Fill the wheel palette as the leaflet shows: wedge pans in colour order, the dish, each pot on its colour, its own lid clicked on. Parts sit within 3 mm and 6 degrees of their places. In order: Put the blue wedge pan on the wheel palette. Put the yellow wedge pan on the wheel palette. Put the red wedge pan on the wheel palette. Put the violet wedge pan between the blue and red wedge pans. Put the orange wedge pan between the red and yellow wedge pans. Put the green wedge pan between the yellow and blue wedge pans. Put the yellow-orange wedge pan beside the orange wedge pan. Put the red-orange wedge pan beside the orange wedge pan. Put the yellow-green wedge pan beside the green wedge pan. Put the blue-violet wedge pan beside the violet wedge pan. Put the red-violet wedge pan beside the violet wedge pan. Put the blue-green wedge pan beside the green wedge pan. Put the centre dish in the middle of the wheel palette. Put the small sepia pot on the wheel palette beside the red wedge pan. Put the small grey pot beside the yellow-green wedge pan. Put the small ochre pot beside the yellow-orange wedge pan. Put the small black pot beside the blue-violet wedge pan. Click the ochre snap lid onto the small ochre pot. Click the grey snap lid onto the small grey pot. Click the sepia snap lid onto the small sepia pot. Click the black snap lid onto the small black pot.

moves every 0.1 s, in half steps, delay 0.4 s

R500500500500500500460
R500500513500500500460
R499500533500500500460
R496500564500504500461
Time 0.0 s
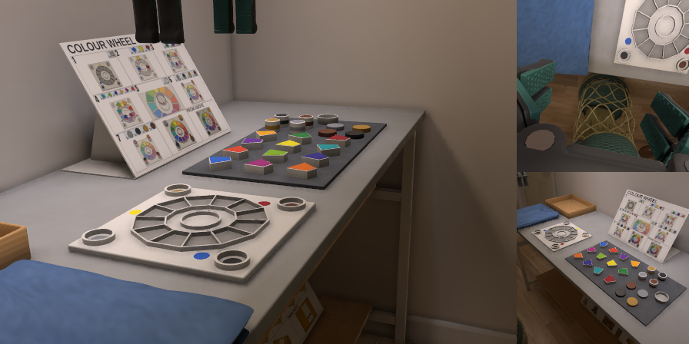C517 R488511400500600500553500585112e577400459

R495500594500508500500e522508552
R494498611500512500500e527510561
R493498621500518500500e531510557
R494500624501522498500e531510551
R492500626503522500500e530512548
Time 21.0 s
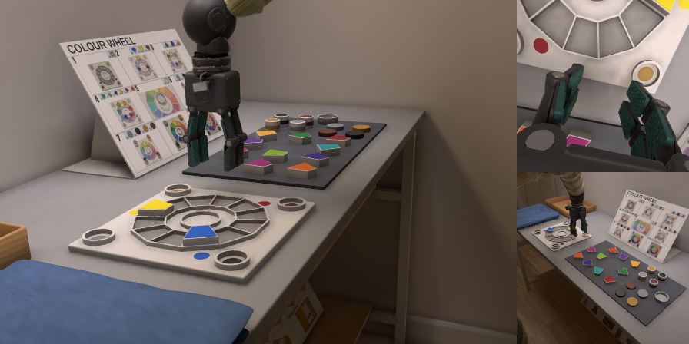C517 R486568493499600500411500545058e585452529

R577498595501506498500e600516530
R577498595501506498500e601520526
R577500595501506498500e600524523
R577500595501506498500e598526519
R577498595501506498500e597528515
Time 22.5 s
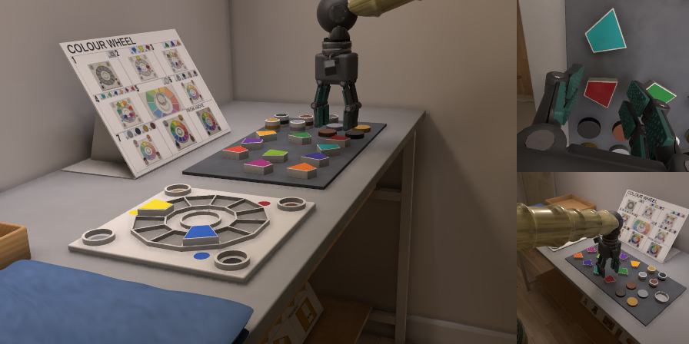C517 R545571564500600499418500558058e657473546

hold
R498498499
hold
hold
R497498497
hold
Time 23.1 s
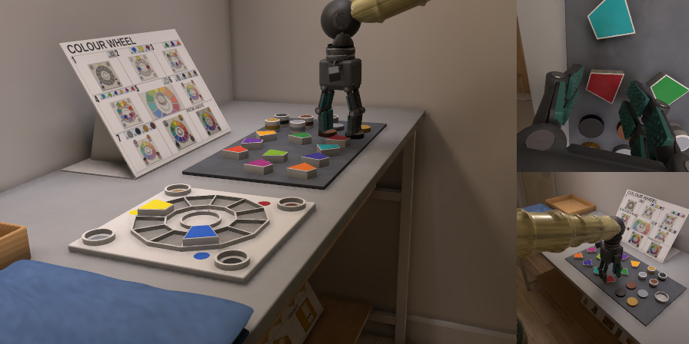C517 R546573565500600500418500558058e657473546

hold
hold
R501508498500502500500
R501516498
R501520498
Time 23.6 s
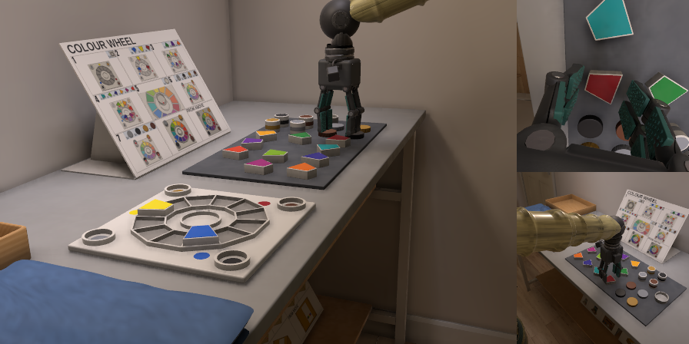C517 R545573565500600500418500558058e656473546

R501518498
R501510498
hold
hold
hold
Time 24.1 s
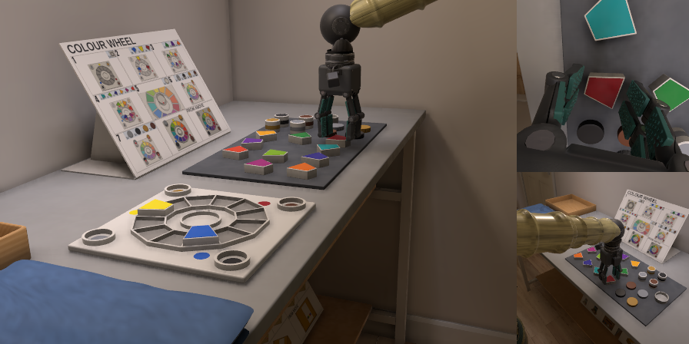C517 R545577565500600500419500558058e655474546

hold
R500500500
hold
hold
hold
R501498498502500501478
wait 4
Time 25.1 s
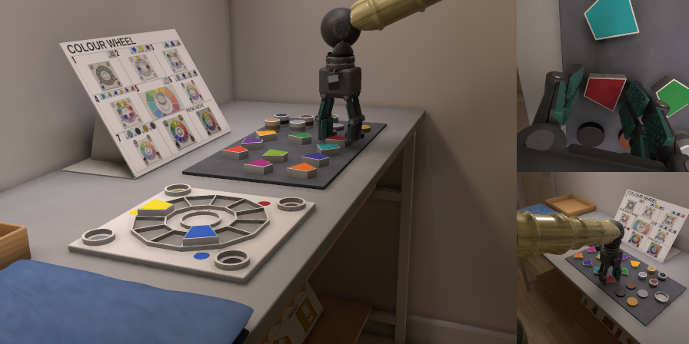C517 R546578565500600500419500558058e656474546

hold
R500488497500500500490
R498466496
R490450481500506500500e505486494
R477444455500516500500e492476494
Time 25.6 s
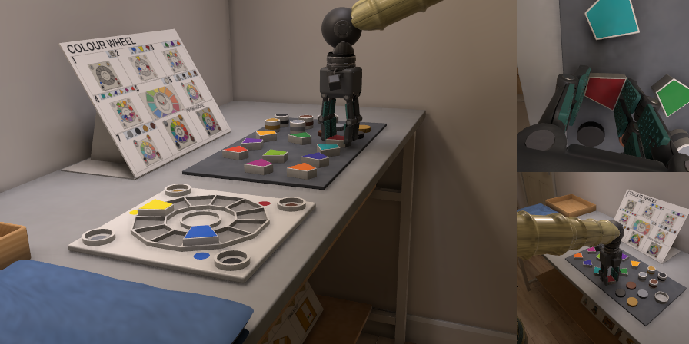C517 R546578565500600500419499558043e656474546

R463452425498532499500e471460491
R449466404498550499500e446448490
R444482392500562500500e433442487
R444490386500566500500e423440483
R444496386500566500500e416444480
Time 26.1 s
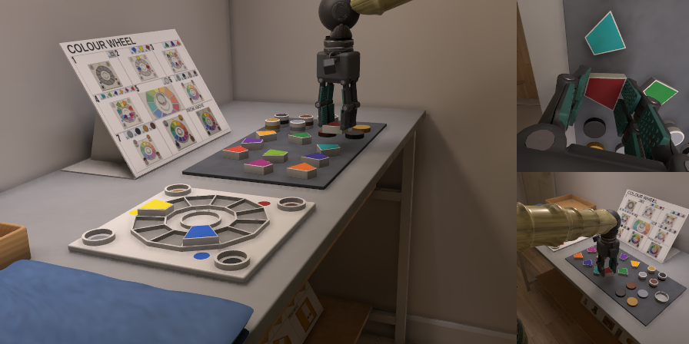C517 R542567559499600500424499565043e656471545

R442500388497564500500e409444475
R442500388497566500500e403444470
R442500388499566502500e398446463
R444500386500566500500e396446456
R444500386499566502500e394448446
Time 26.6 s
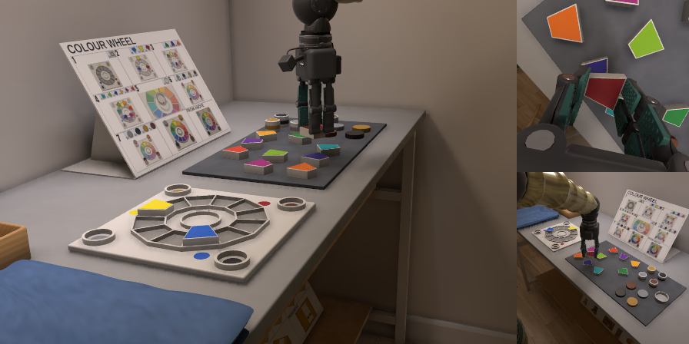C517 R527564529500600501473499596043e637455541

R442500388499566502500e395450439
R442500388499566502500e393452432
R443504390499564502500e393456425
R443508393499562502500e396464419
R450516407497550500500e406478428
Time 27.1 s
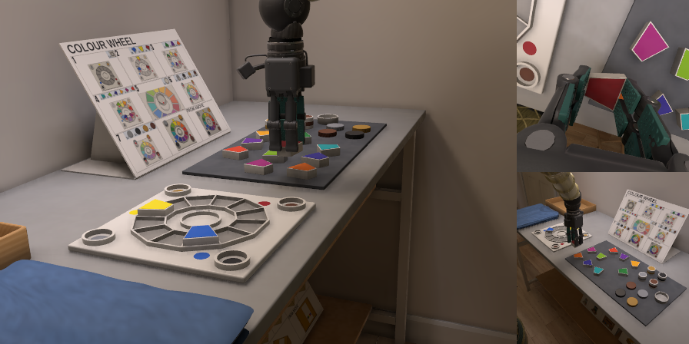C517 R510564495500600501540499591043e603436525

R461524424497532500500e422492444
R474530450499516502500e442504463
R486530476e463510482
R494524492499502502500e480510496
R498516499e489508501
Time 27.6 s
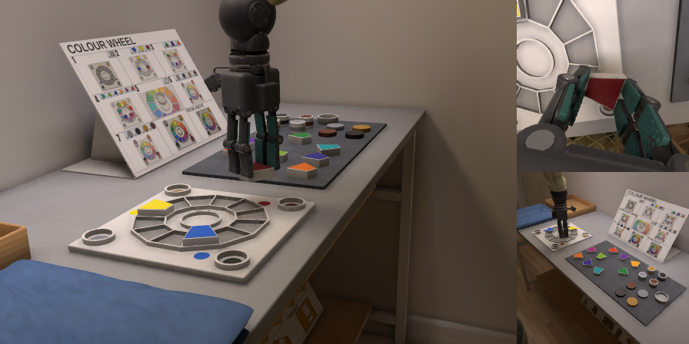C517 R497567469501600500579499562043e576428506

R500508500500500500500
hold
hold
hold
R498500499
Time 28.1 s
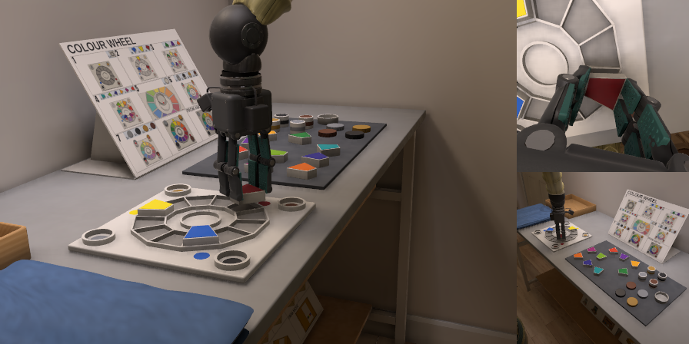C517 R495573466500600500581500559043e571430503

R493502496
R491502495
R493504496
R498508499
R500510500
R501510498
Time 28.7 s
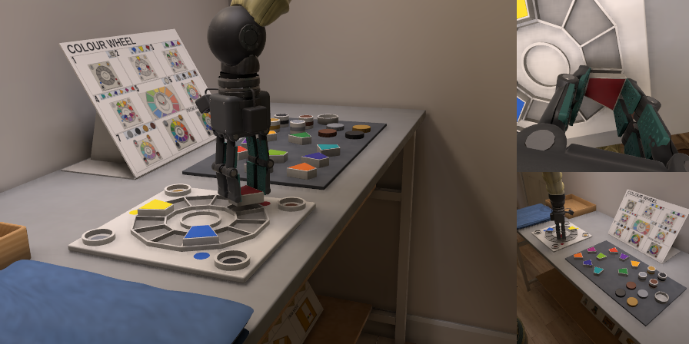C517 R493573465500600500581500559043e569430503

R501510498
R500510500
hold
hold
R500500500500500503515
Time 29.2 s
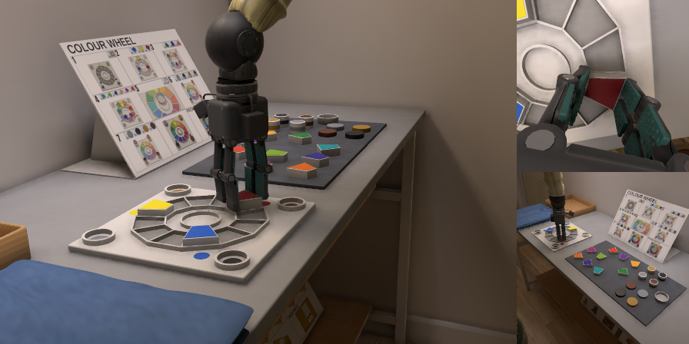C517 R493576465500600500581500559043e567431502

hold
R501500498500500500500
hold
hold
R499484502
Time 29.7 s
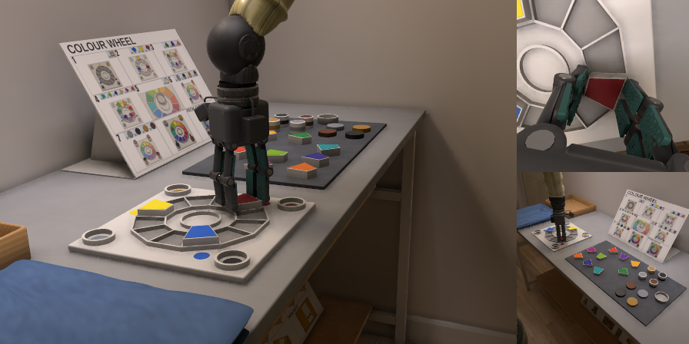C517 R493577465499600500581501559057e567431502

R499466504e525490510
R501460524500502500500e539492522
R502468554500506500500e546498530
R504478589500516500500e551504539
R505486613500526500500e552510543
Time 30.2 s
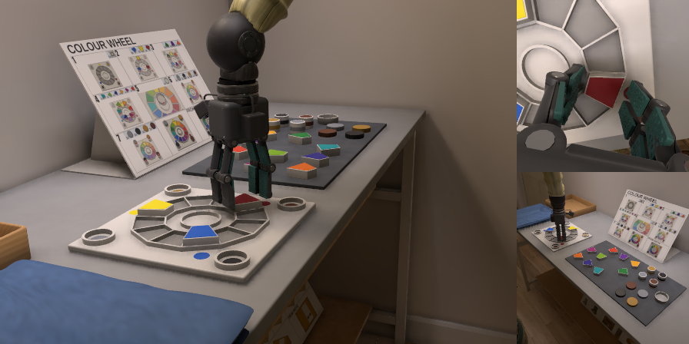C517 R493573465500600500581500559058e569430503

R505494626500532500500e550514543
R505498629500534500500e545516540
R505498629500534500500e539518535
R504498630503534500500e533520532
R505500629503534500500e527522530
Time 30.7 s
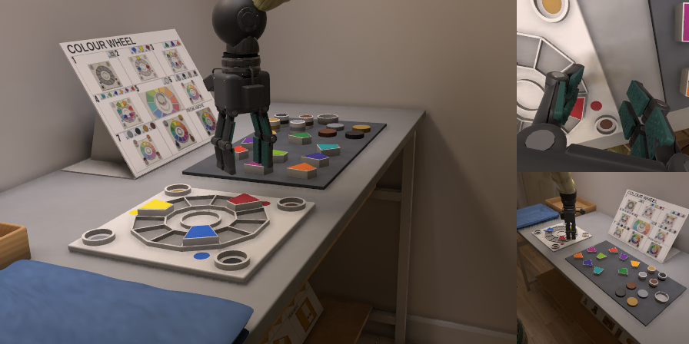C517 R494568490499600500590501544058e583432513

R505500629503534500500e524522528
R505500629503534500500e520524527
R504502628502534501500e514526524
R503502622502532501500e508528522
R505504613503528500500e503530521
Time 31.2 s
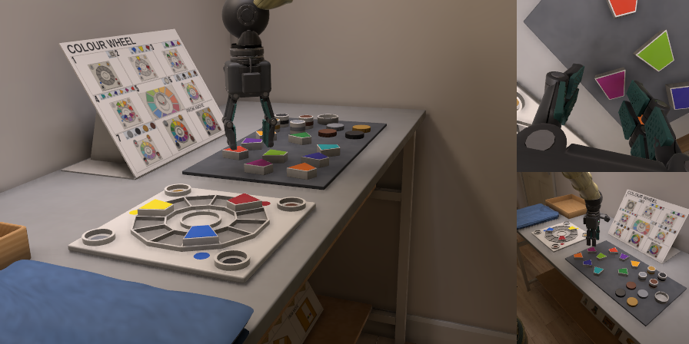C517 R496568526500600500599500513058e593438523

R502508592503520500500
R501512571503512500500
R500518544
R500522518500502500500
R500516503
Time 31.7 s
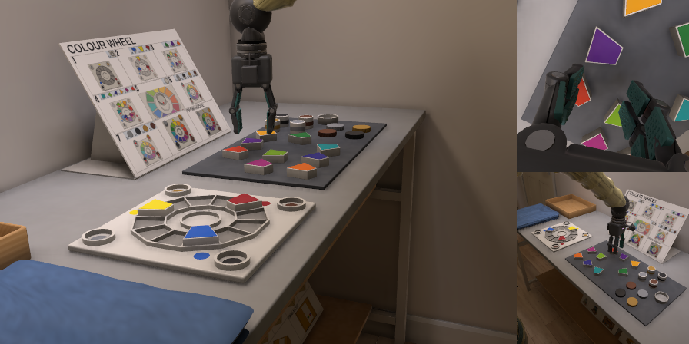C517 R498569558500600500599500486058e595446530

hold
hold
R498498499
R498500499
hold
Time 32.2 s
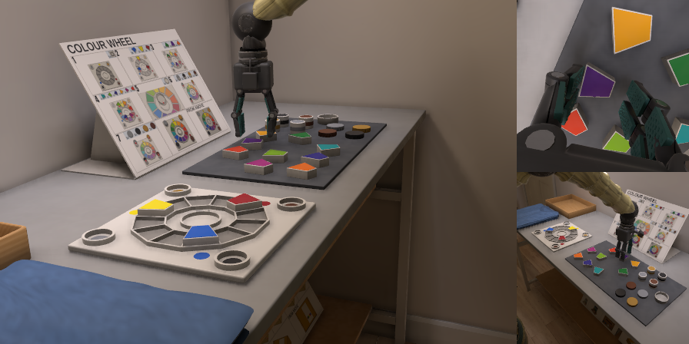C517 R498573564500600500599500483058e594450531

R498500499
hold
hold
R496504499
R493508499
R493512499
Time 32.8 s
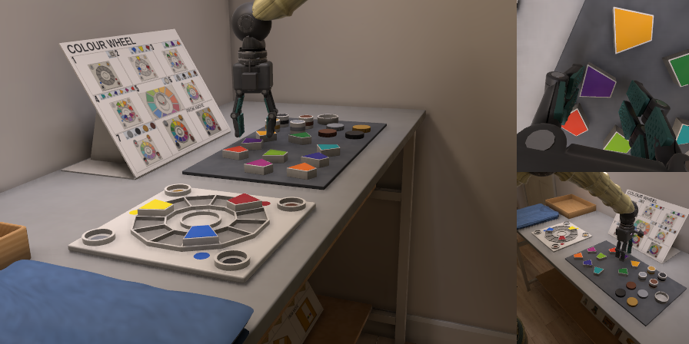C517 R497573564500600500599500483058e593450531

R496514499e495512506
R498514499
R500512500
R498506499
hold
hold
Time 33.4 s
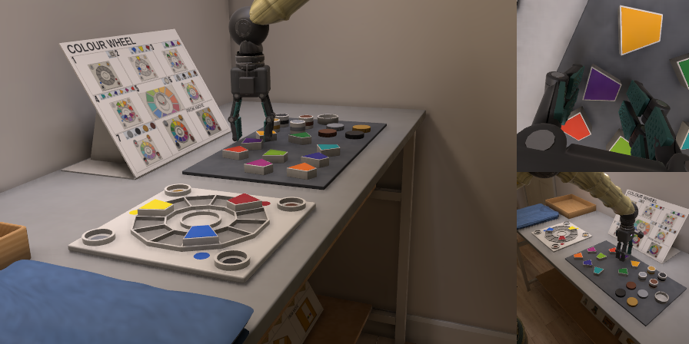C517 R496576564500600500599500483058e592452532

hold
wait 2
R501498498
hold
hold
R500498500
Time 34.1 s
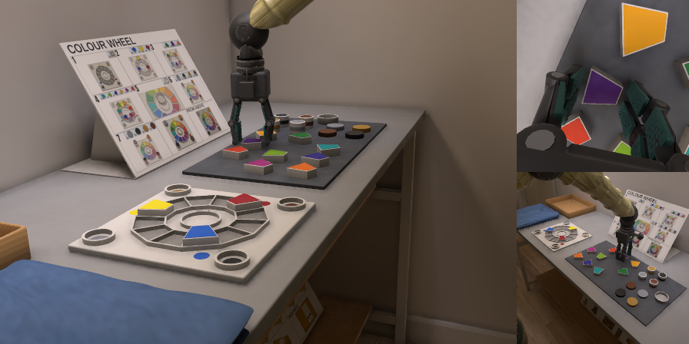C517 R496578564500600500599500483058e591453532

hold
hold
R501498498500500500478
hold
hold
R498500499
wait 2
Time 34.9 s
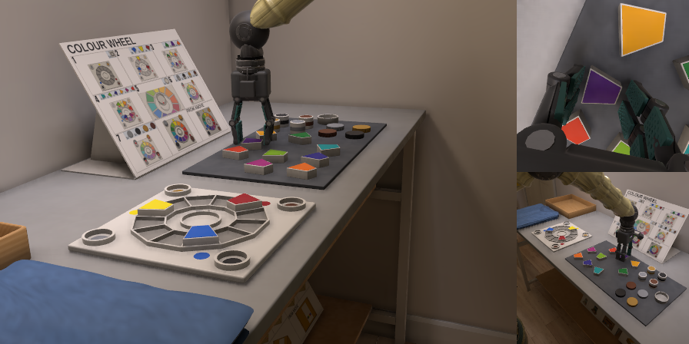C517 R496577564500600500599500483043e591453532

R501488498500500500490
R500466497
R500450482500494500500
R500444453501482498500e521466487
R499452429501466498500
R498468418500450500500
R499484413498440499500
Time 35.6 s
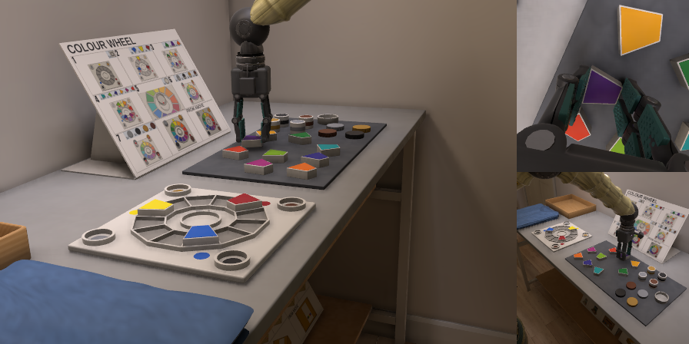C517 R496573564500600500599500484043e593449531

R499492413498436499500e514496501
R497494415498434499500e512502505
R499498416497434500500e507502504
R499500413497436500500e502500501
R499500413500436500500e499502502
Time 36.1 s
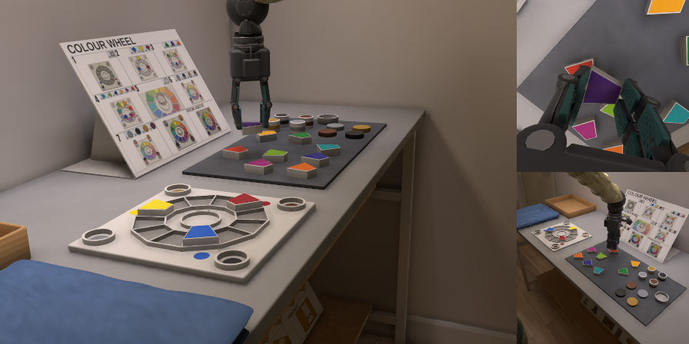C517 R496564544500600501597500526043e598443528

R497498415500436500500e494502501
R497500415498436499500e492504501
R500500415498436499500e488504498
R500500415499436502500e487504497
R497498415499438502500e484504497
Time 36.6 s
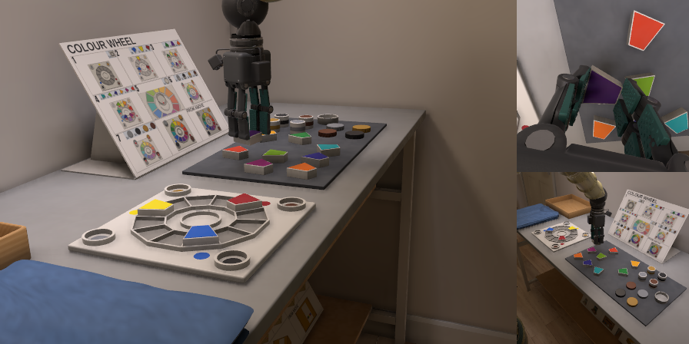C517 R495563520500600501563500577043e598443528

R497498415498436499500e480504496
R497500415498436499500e475506495
R499502413500436500500e474508494
R500500415500436500500
R499498416498436499500
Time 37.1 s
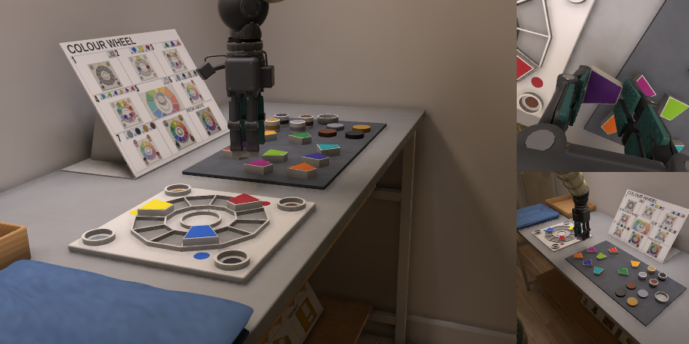C517 R495563499499600500513500599043e594443528

R497500415497436500500e466506490
R497504415497436500500e464512491
R500506415500436500500e457512486
R500510412500438500500e452514483
R499516416498448499500
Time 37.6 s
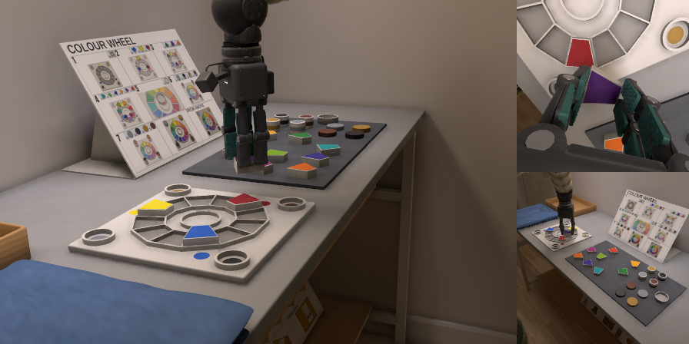C517 R495563476500600500453500588043e586444524

R500524428497464500500
R498528449499480502500
R499528473500492500500
R500524490e484516500
R500516500
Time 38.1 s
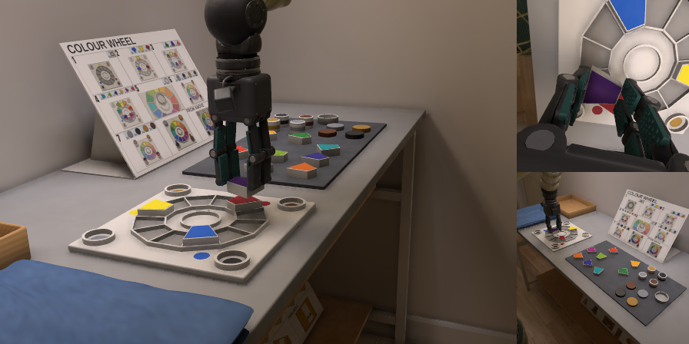C517 R494567451501600500411501545043e570448518

R500508503499500502500
hold
hold
hold
hold
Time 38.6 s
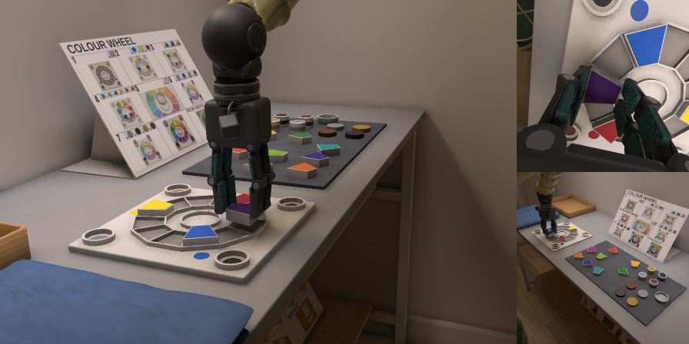C517 R494573445500600500408501540043e566450517

R504502501
R507504501503502500500
R506506502
R503508500
R500510500
R500510500
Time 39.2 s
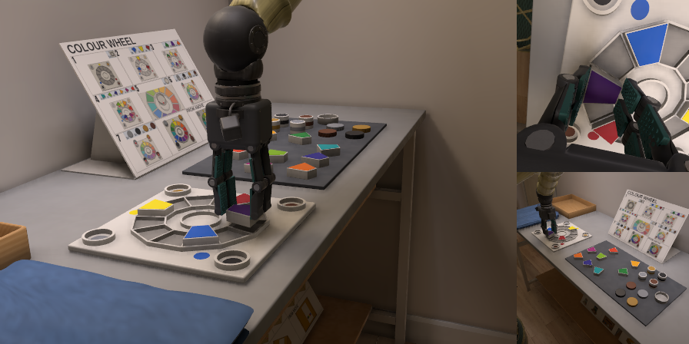C517 R494573446500600499408500540043e566450517

R500508500
R500508500
hold
R500502497
hold
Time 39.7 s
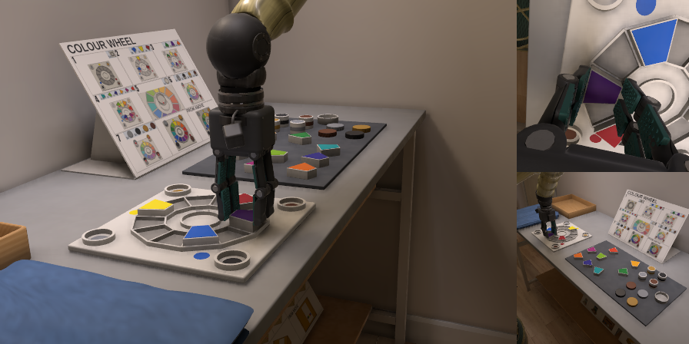C517 R495576446500600501409500540043e565451516

hold
R500500500500500500515
hold
hold
hold
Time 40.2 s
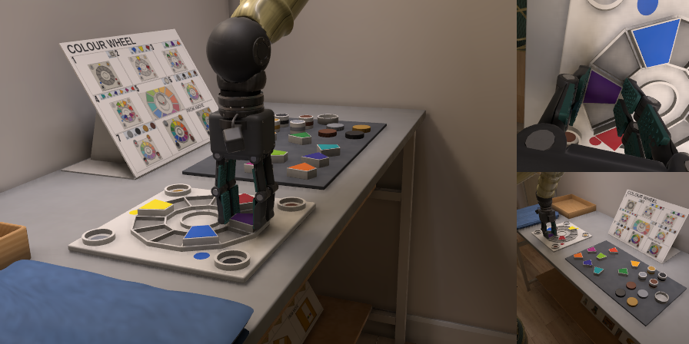C517 R495577446500600501409500540043e564451516

R500498500
R500482500
R503464505
R511462527500502500500e540488520
R522470555500508500500e559496536
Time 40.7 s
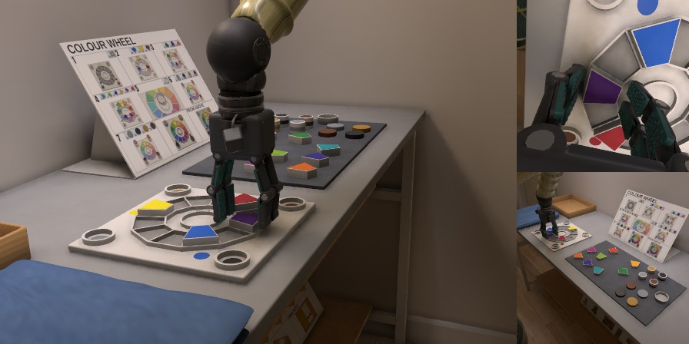C517 R495577446500600501409500540058e565451516

R533480586500516500500e580500548
R540488608500522500500e596504553
R546492618500524500500e606508554
R547498619500526500500e604514550
R546500621501526498500e602518545
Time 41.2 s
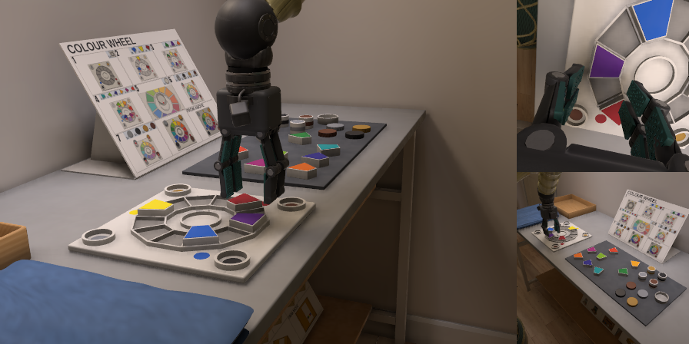C517 R499569454500600500410500544058e573448520

R546502621501526498500e600520539
R543502611501524498500e591520531
R538504599501520498500e578520525
R529508581501516498500e560520518
R522514562501510498500
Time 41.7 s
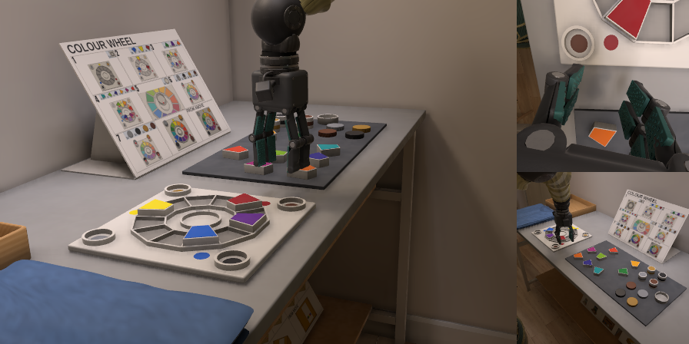C517 R512568490500600500425500566058e607453537

R512520536
R504522514
R502514501502500501500
hold
hold
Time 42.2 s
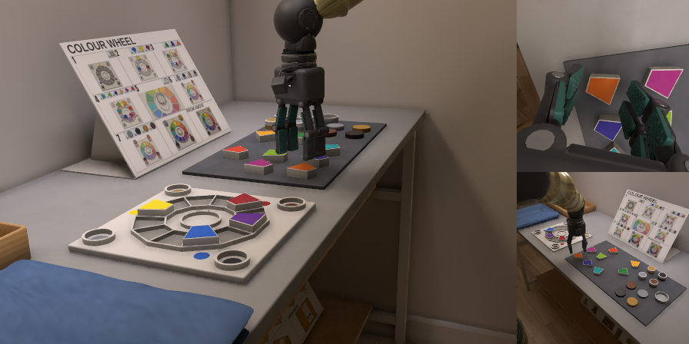C517 R520570509500600499434501575058e621458542

hold
hold
hold
R501508498
R504518498
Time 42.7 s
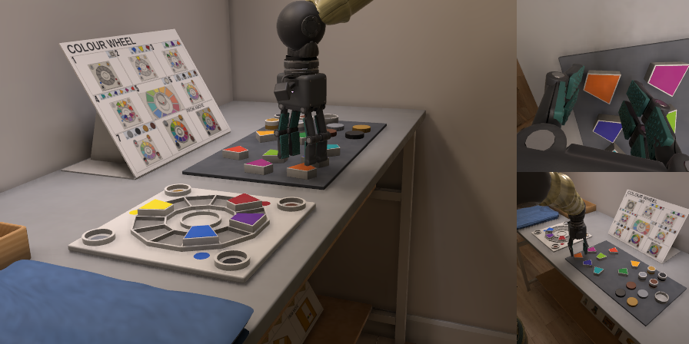C517 R520573510500600500434500575058e622459542

R504522498
R501520498
R500510497500502500500
hold
hold
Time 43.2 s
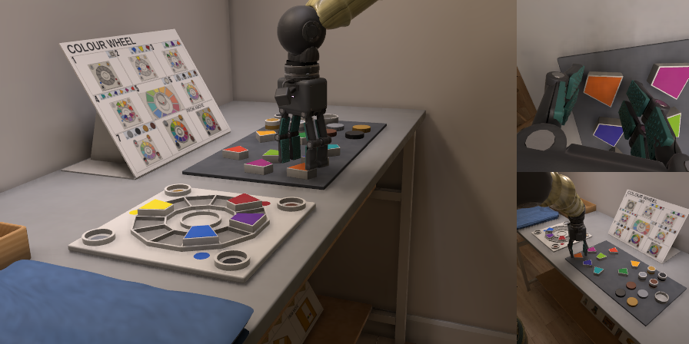C517 R521576510500600500433500575058e621460542

R500500500
hold
hold
R500498500500500500478
hold
hold
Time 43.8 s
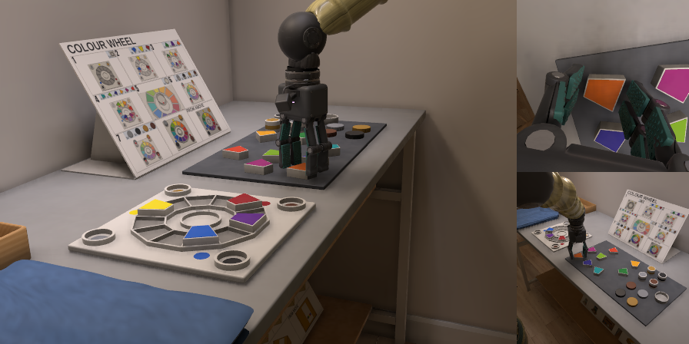C517 R521578510500600500434500575058e620460542

R500500497
R500490497e504500501
R498472499e511494499
R491456492500502500490e504484493
R475450480501508498500e485474487
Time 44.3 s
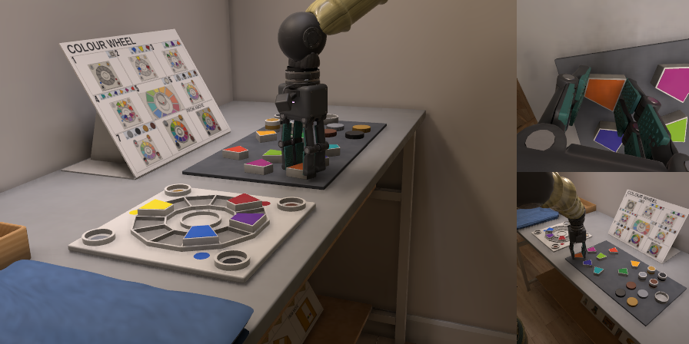C517 R521578510500600500434500575043e620460542

R454454462501518498500e453468479
R431464443500526500500e422462469
R418476433500532500500e401462460
R412488430500536500500e393470456
R409496428500536500500e393478454
